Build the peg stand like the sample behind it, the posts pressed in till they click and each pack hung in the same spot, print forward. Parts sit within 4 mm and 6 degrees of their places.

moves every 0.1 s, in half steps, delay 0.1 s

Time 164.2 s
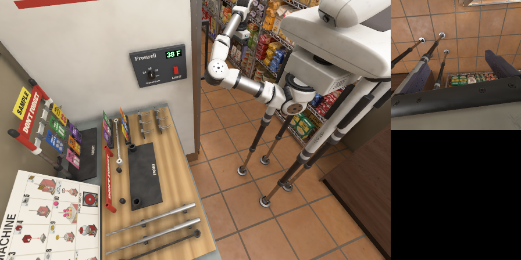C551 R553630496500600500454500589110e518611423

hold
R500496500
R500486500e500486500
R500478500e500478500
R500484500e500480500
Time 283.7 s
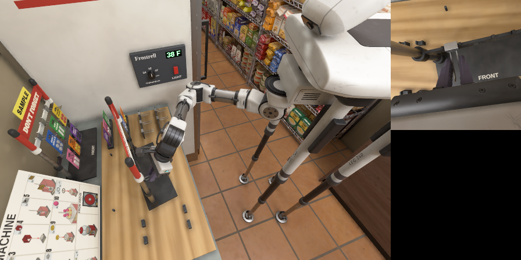C551 R451668329453585475452499588022e496642429

hold
hold
hold
R511480506
R522460514500500500513e503474515
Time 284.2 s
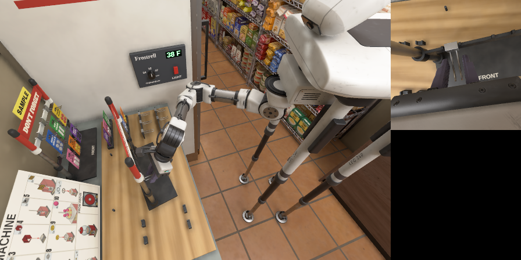C551 R451667329453585475452499588027e496642429

R523458527500502500500
R520468543
R512490563500502500500
R502510584500504500500
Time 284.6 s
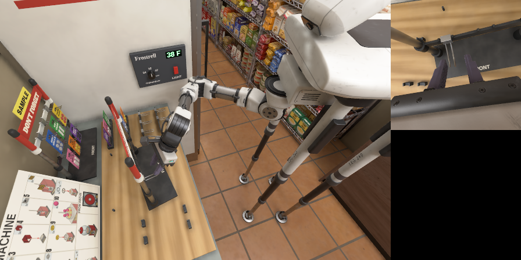C551 R456660339452584476453499588040e499639437

R499522600500506500500e553526582
R498526606500506500500e563524586
R497526607500504500500
R497526607500504500500
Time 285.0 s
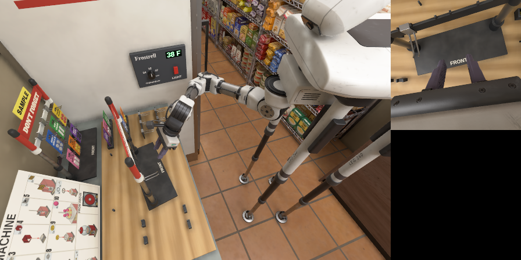C551 R455665361451584477456499590040e512646455

R497526607500506500500
R497524607500506502500e580528560
R497524607500506502500e585524557
R497526607500506500500e582522549
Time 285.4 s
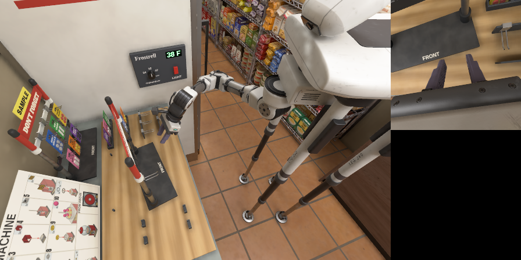C551 R455670381449584479460499591040e525651465

R497526607500506500500
R497526607500506500500
R497524609500506500500
R497524607500506500500e573518522
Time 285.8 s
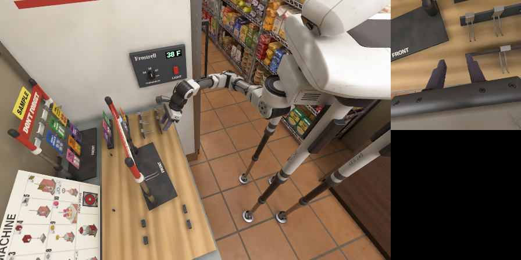C551 R454676407448583481464499593040e547659475

R498524604e568510519
R499522598500504500500
R499518579500504502500
R497514555502504502500
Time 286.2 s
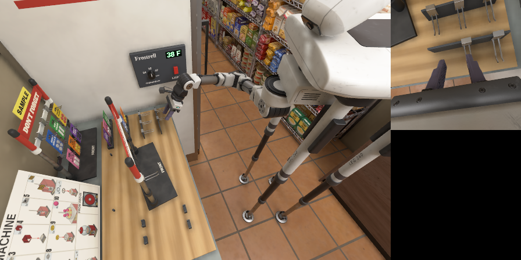C551 R454681427447583482467500594040e560662478

R499508528
hold
hold
hold
R489516496500500498488
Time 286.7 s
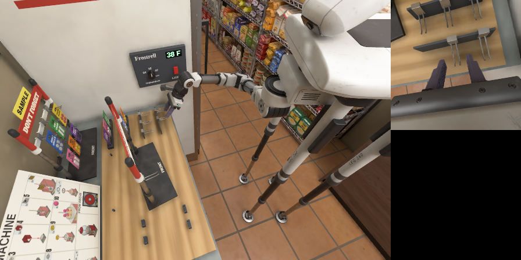C551 R454682431447583483468499595040e562663478

R479532494
R475538491
R479534492e491512494
R483530493e491508494
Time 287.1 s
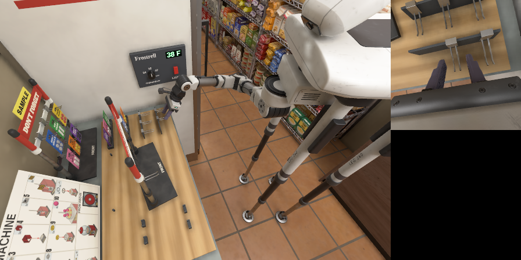C551 R449688429448583483468499595031e558665476

R487524495
R491514496
hold
hold
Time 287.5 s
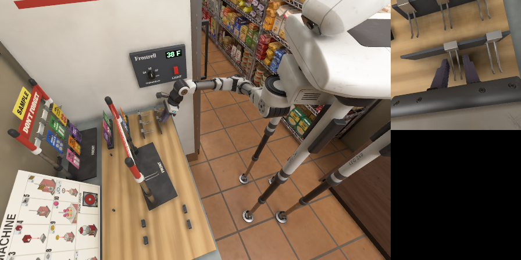C551 R447692429447583483468499595028e557666476

R500498500500500502472
hold
hold
hold
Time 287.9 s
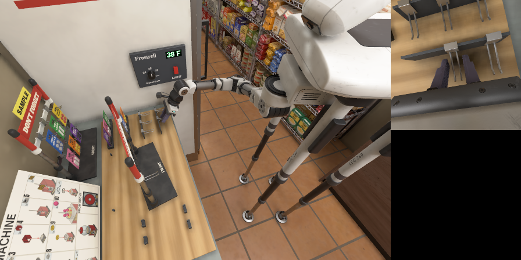C551 R447692429447583483468499595028e557667476

hold
hold
hold
hold
R500480500
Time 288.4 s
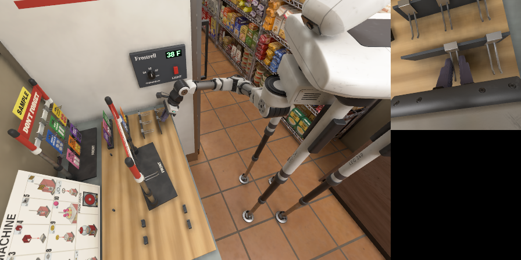C551 R447692429447583483468499595014e557667476

R500456498
R502440490
R503438476e478462508
R502448447500496498500
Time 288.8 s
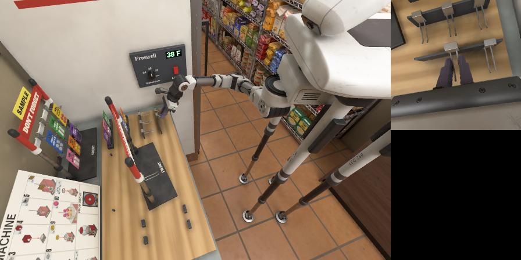C551 R447682427447583483468499595014e555663476

R506462420500494498500
R507468402500494500500
R508470396500494500500e442478483
R509468392500494498500e431468476
